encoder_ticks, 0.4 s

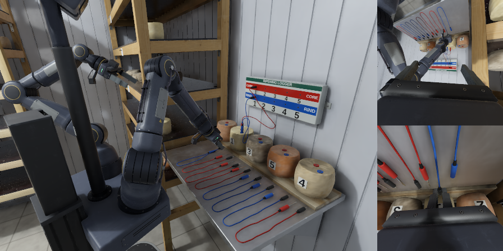R joints -45 46 -43 109 -51 13 83, 552 -166 926, 54 -21 -81, 36 93 0, 10. L joints -31 -39 8 114 4 64 -17, 231 105 1292, 52 -63 -58, 77 64 -1, 110. Torso joints 519. Base. Camera -213 -681 1404, 67 65 -36, 68 -73 -5
1533,2575,1564,3284,1468,2193,2989,10,1695,1606,2144,3340,2094,2777,1852,110,519,0,0,2048

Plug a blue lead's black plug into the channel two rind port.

1555,2348,1657,3278,1494,2398,2832,0,1695,1606,2144,3340,2094,2777,1853,110,519,0,0,2048
